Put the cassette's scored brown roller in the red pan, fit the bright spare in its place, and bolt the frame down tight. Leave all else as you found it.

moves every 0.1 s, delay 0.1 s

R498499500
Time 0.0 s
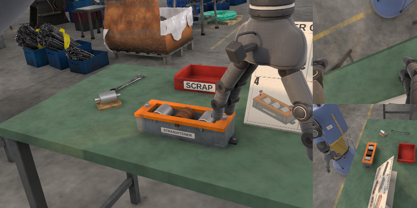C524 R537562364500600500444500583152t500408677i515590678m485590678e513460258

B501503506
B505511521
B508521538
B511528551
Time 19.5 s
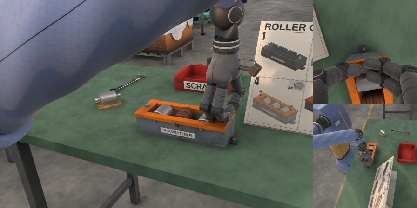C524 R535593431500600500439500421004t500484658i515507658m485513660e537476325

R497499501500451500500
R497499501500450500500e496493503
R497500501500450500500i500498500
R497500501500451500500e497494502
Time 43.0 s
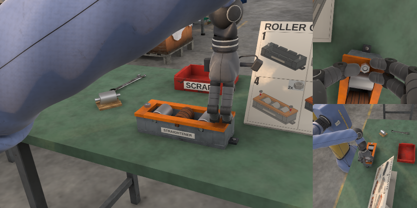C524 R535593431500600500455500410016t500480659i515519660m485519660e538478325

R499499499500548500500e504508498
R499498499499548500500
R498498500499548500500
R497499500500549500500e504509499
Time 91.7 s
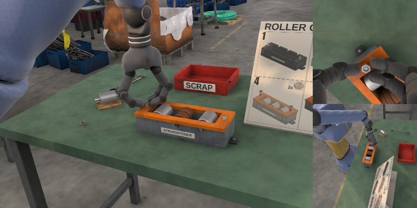C524 R484593458500600500596500528017t500480659i515519660m485519660e517453367

R499499502500548500500
R499499501500550500500e509511500
R499499501500550500500
R499498501500549500500
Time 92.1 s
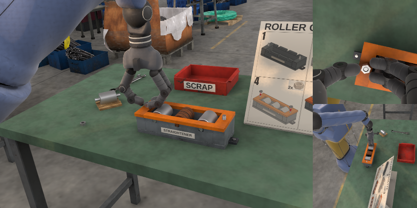C524 R484593459500600500591500459016t500480659i515518660m485519660e520457367

R499499501500549500500e508510500
R499499501499549500500
R499499500499549500500
R500499500500549500500e507511499
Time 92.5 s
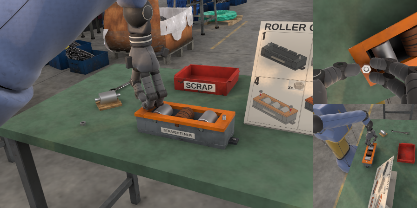C524 R484593459500600500542500409016t500480659i515518660m485519660e523460367

R500499500500550499500
R500499500500549499500e507509500
R499499500500550500500
R500499499500549500500e507510499
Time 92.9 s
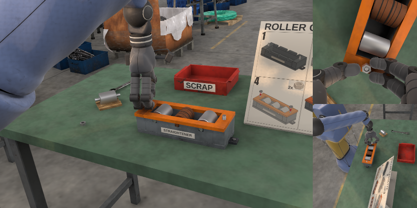C524 R485593459500600500471500404016t500480659i515518660m485519660e526464366

R500500499499549500500
R499499499499549500500e506509499
R499499499500549500500
R499498499500550500500e507509498
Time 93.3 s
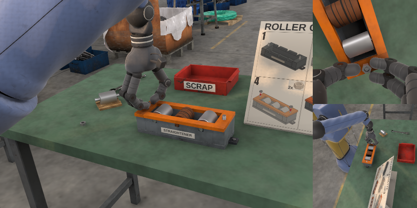C524 R485593459500600500415500448016t500480659i515518660m485519660e528468366

R499499499500549500500
R498499499500549500500e505509500
R498500498499549500500
R498498499499549500500e506509499
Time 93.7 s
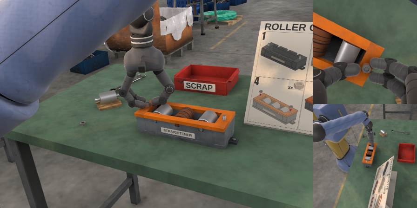C524 R485593458500600500402500518016t500480659i515518660m485519660e531471365

R498499499500550500500
R498499499500550500500e505508499
R498499499500549500500
R498498499500549500500
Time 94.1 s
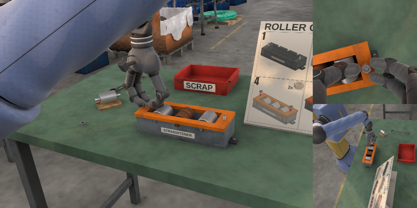C524 R485593458500600500438500579016t500480659i515518660m485519660e533474365

R497499499499549500500e504509501
R497499500499549500500
R498499500500544499500e503506501
R499499500500525500500
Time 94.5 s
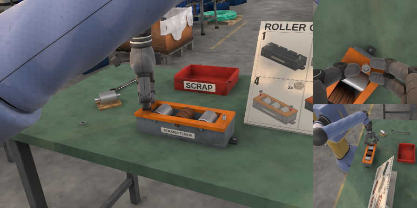C524 R484593458500600500505500600016t500480659i515518660m485519660e534477365

R498499500500508500500
R498499500
hold
Rt500505500i500495500m500495500
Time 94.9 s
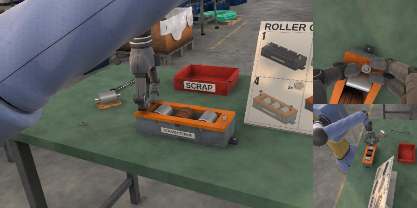C524 R484593458500600500519500598016t500480659i515518660m485519660e535478366

R499498500500498500500
R499498500500497500500t500505500i500495500m500495500
R499499500500496500500t500501500i500495500m500495500
R499499500500493500500t500498500i500495500m500495500
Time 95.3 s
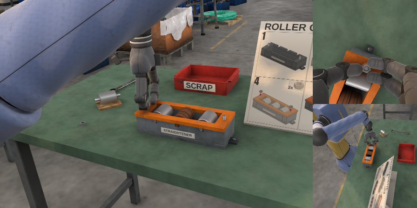C524 R484593458500600500517500599007t500484659i515514660m485514660e535478365

R499499500500486500500i500495500m500495501
R499499500500476500500t500500499i500498499m500501500e499497499
R499499500500465500500t500503499m500499499
R500499500500457500500t500505498i500497498m500499498e498495498
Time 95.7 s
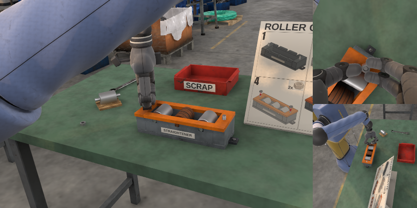C524 R485593458500600500490500599006t500483659i515511661m485511660e534477365

R500499500500453500500t500506497i500496497m500497498
R500499500501452499500t500505498e497495498
R500499501501452500500i500495497m500496498
R500499501500452500500m500496499e497494499
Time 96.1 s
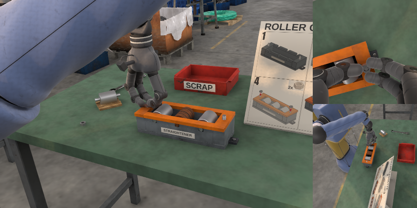C524 R485593458500600500429500570004t500485658i515512660m485511659e533474365

R500499501500450500500i500494497
R499499501500450499500i500495497e496493501
R499499501500450500500
R499499501500450500500e495493501
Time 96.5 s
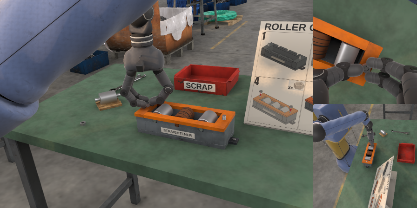C524 R485593458500600500400500505004t500485658i515512661m485511660e531471365

R499499501500450500500
R499499501501451499500e495493501
R498499501501450500500
R498500501500450500500i500493497m500497499e495493501
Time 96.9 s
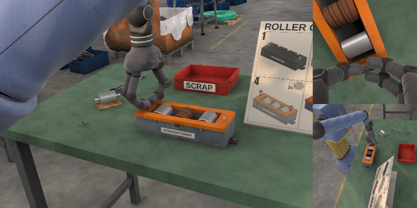C524 R485593459500600500422500437004t500485658i515512661m485511660e529468366

R498500501500450500500
R498499501500450499500e494492501
R498500501501450500500
R498500500501449500500e494492500
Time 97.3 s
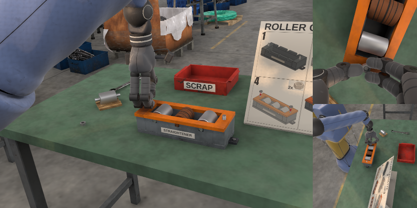C524 R485593459500600500484500401003t500485658i515512661m485511660e526464366

R498500500500449500500
R498500500500450500500
R498500500500450500500e495493499
R498500500501450500500
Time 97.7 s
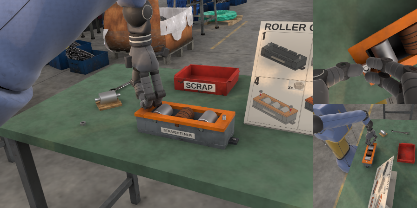C524 R484593459500600500555500416003t500485658i515511661m485511660e523461367

R498500500501451500500e493492500
R498500500500450500500
R498500500500450500500
R499500499500451500500e495493499
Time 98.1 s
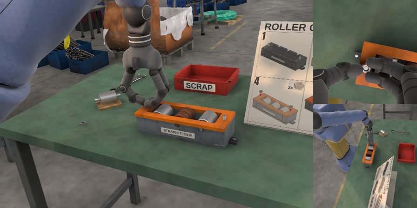C524 R484593458500600500597500475003t500485658i515511661m485510660e520456367

R499500499501450500500
R499500499500450500500e493492500
R499500499500456500500
R499500500500474500500
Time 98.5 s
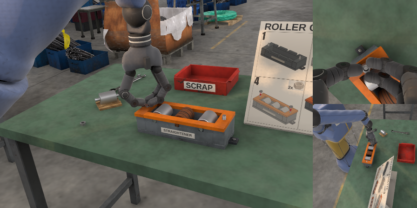C524 R484593458500600500590500544003t500485658i515511661m485510660e517453367

hold
R499500500500499500500
hold
hold
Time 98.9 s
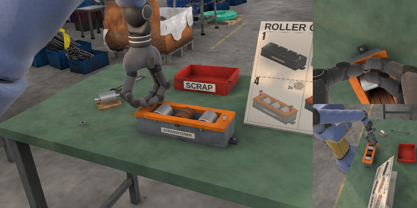C524 R484593458500600500582500558003t500485658i515511661m485510660e516452366

R498500500500503500500t500503499i500497498m500498499
R498500500500504500500t500501500i500499500m500499500
R499500500500504500500t500499500i500501500m500501500
R499500500500504500500t500497500i500503500m500502500
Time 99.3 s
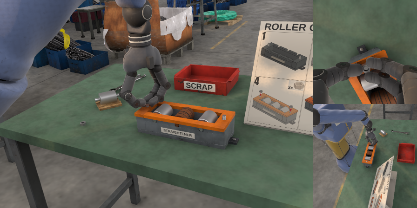C524 R484593458500600500583500555004t500485658i515511661m485511660e516452366

R498500500500505500500t500496500i500504500m500504500
R498500500500507500500t500495500i500507500m500507500
R499499501500515500500m500508500
R499499501500524499500t500499500m500505500e503504502
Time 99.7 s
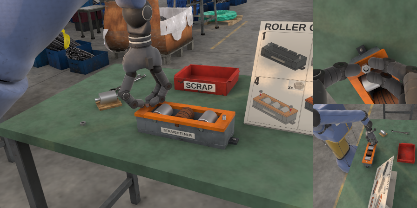C524 R484593458500600500588500547014t500480658i515517661m485516660e516453366

R498499501500534499500m500502500
R497498501500543500500i500500499e507508501
R499499501500548500500
R500499501500549500500e509510500
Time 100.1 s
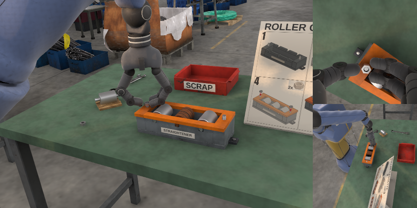C524 R484593459500600500600500495017t500479658i515519660m485519660e518455367

R499499501500548500500
R499498501500550500500
R499499501500550500500e508511500
R499499501499551500500
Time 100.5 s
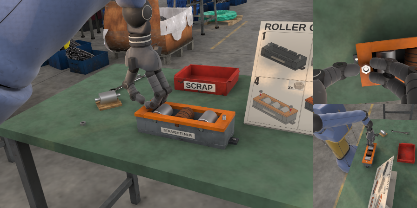C524 R484593459500600500571500430017t500479658i515518660m485519660e522459366

R499499500499550500500e507510500
R500499500500550500500
R500499500500550500500e508510499
R500499500500551500500
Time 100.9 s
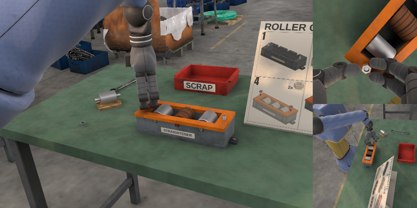C524 R485593459500600500506500400017t500480658i515518660m485519660e525463366

R499499500500550499500e507510500
R500499499499549499500
R499499499499548500500e506509499
R499499499500548500500
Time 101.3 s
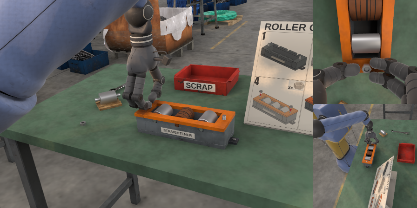C524 R485593459500600500438500421017t500480658i515518660m485519660e527466366

R499499499500549500500e507509498
R499499499500548500500
R499499499500549500500e506509499
R499500499500548500500
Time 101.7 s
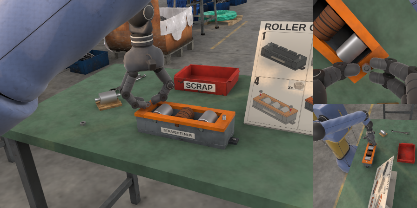C524 R485593459500600500402500482017t500480658i515518660m485519660e530470365

R499499499500548500500e506509499
R498499499499548500500
R498498499499548500500e505508500
R498499499500548500500
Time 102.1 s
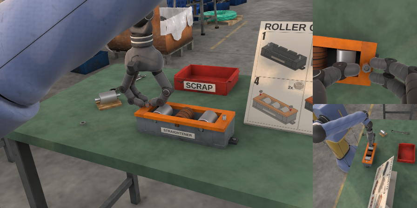C524 R485593458500600500414500550017t500480658i515518660m485519660e532473365

R497499499500548500500e505508499
R497499499500549500500
R498499500500549500500e504508500
R498499500500549500500
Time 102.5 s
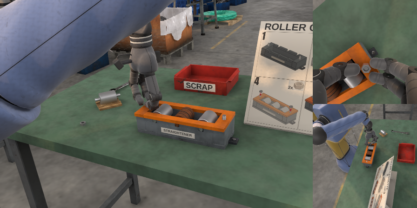C524 R485593458500600500467500595017t500480658i515518660m485519660e533476365

R498499500500538500500
R498499499500518500500
hold
hold
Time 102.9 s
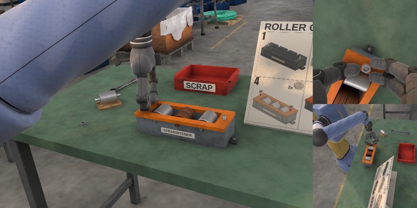C524 R485593458500600500511500599017t500480658i515518660m485519660e535478365

hold
R499499500500498500500t500505500i500495500m500495500
R499499500500497500500
R499498500500496500500i500495500m500495500
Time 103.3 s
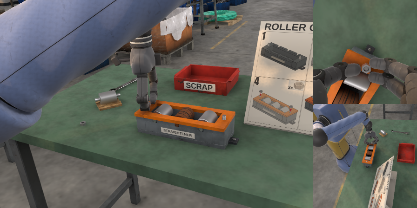C524 R485593458500600500509500600012t500482658i515516660m485517660e535478365

R498498500500494500500t500503500i500495500m500495500
R499499500500488499500t500498500i500495500m500495500e498497500
R499499500500479499500i500495500m500495500
R500499500500467500500t500500499i500499500m500501500
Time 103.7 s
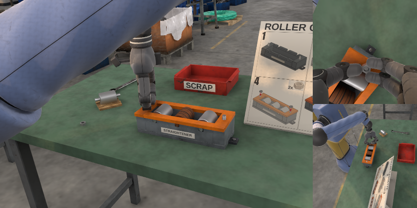C524 R485593458500600500495500600006t500483659i515512661m485511660e534478365

R500499500500458500500t500503499i500499499m500500499e498496499
R500499500500453500500t500505498i500498498m500499498
R500499501500450500500t500505498i500496497m500497498e496493500
R500499501500450500500
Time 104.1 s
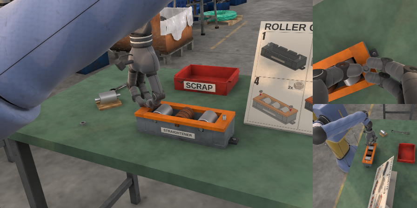C524 R485593458500600500438500579004t500484658i515512660m485511659e533475365

R499499501500450499500i500495498m500497499
R499499501500450500500e496494500
R499499501500450500500m500498500
R499499501500450500500e496493499
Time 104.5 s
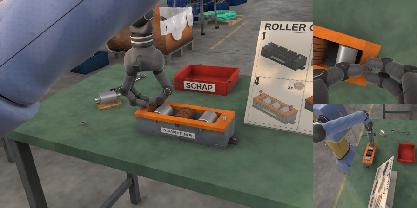C524 R485593458500600500401500517003t500485658i515511660m485510659e531472365

R499499501500450500500t500504499
R499499501500450500500e496493500
R499499501501450500500
R498499501501450500500e496493500
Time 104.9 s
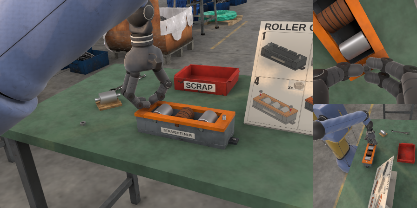C524 R485593459500600500416500446003t500486658i515512660m485510659e529469366

R498500500500450500500
R498500500500450499500e494493502
R498500500500451499500t500504498i500494497m500497499
R498499500500450500500e495493500
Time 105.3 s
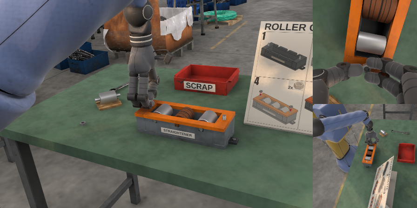C524 R485593459500600500474500404003t500486658i515512660m485510659e526465366

R499500500500450500500
R499500500501450500500e495492499
R499500500501450500500
R499500500500451500500
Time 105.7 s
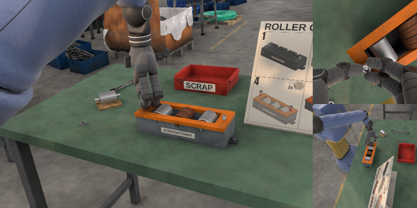C524 R484593459500600500545500410003t500486658i515511660m485510659e523461367

R499500500500450500500e494493500
R499500500500450500500
R499499500500450500500
R499499500501451500500e494493499
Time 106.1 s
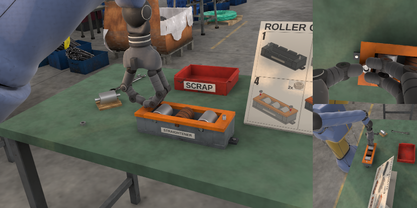C524 R484593458500600499593500463003t500485658i515511660m485510659e520457367

R499500500501463500500
R499500500500482500500
hold
hold
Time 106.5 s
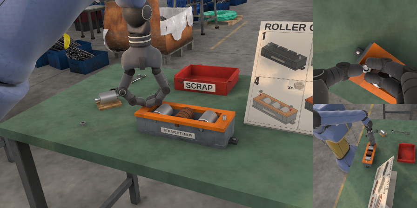C524 R484593458500600500600500506002t500485658i515511660m485510659e518455367

R499499501
R499495501
R498490501
R495486500501506500500
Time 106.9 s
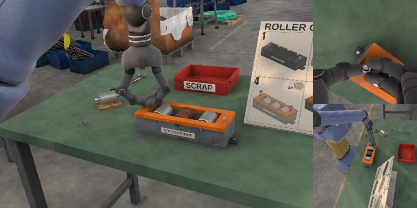C524 R484592458500600499600500506002t500485658i515510660m485510660e518454367

R489484500500512500500
R478487498500522500500t500502500i500497499e495495501
R467491498500530499500
R456494496500531499500
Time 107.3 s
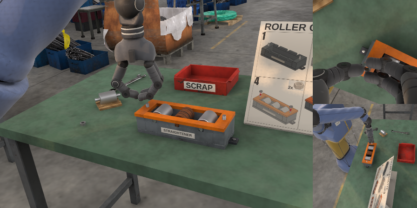C524 R478587458500600500598500482000t500487658i515510660m485509659e516452365

R449497495500529500500t500502499
R446499494499531501500e506516523
R445500495499534501500e516532530
R447500496500535501500e510527532
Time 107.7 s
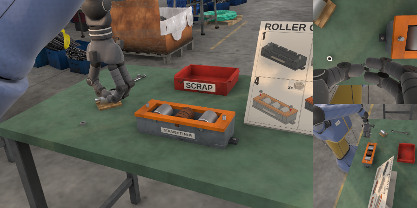C524 R457586456501600500580499441000t500487658i515510661m485509659e514453373

R448500495500534501500e495511531
R449504495500535500500e487504532
R453510495499535500500e487507534
R460519496499537501500e490513535
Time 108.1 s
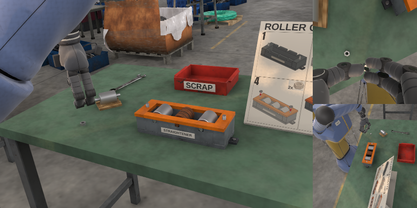C524 R436587455501600501541500409000t500487658i515510661m485509659e513458387

R471529497500540501500e496520534
R481536498500539501500e500526532
R488535498500531501500e502526527
R492528499500522500500
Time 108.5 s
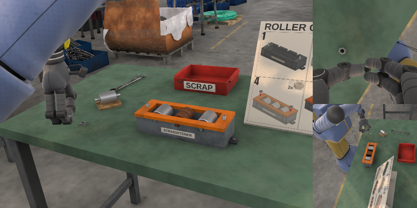C524 R425600454500600500487500401000t500487658i515510661m485509659e509465403

R495520499500513500500
R497513500501506500500
R498509500
R499506500
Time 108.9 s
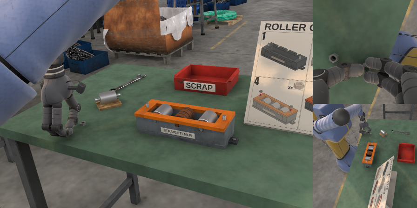C524 R423608454500600500471500404000t500487658i515510661m485509659e510472410

R499503500500500500500
Rt500502499i500496498
Rt500503499
Rm500498499
Rt500502499i500497498m500499500
R499500500t500494501i500506500m500508501
